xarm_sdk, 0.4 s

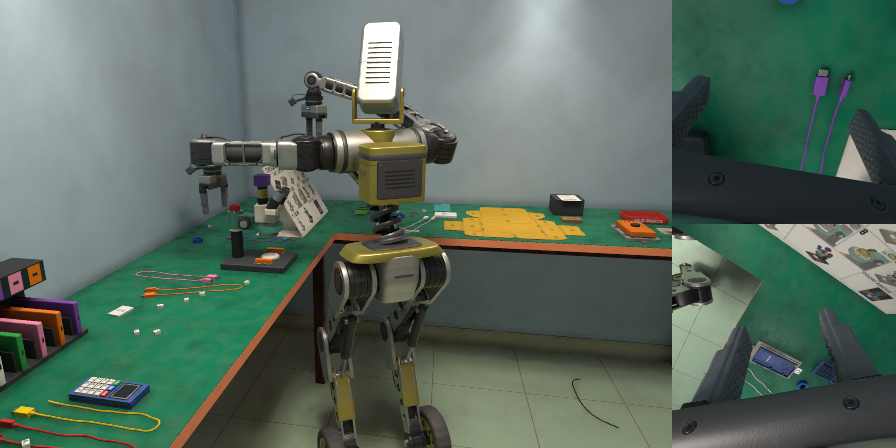R 465 83 369, 2 1 -100, 96 27 2, 54. L 437 467 138, -1 0 -100, 79 -62 -1, 110. Base. Camera -1366 578 540, 92 -29 -26, -30 -95 -1
right.set_servo_cartesian([464.5, 83.4, 368.7, 178.6, -0.1, 106.0])
right.set_gripper_position(419)
left.set_servo_cartesian([436.7, 467.3, 138.3, -179.7, 0.3, 52.0])
left.set_gripper_position(850)
base.move(0.0, 0.0, 0.0)

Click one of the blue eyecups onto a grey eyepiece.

left.set_servo_cartesian([475.0, 536.8, 78.4, -180.1, 0.0, 59.4])
base.move(0.0, -0.1, 0.0)
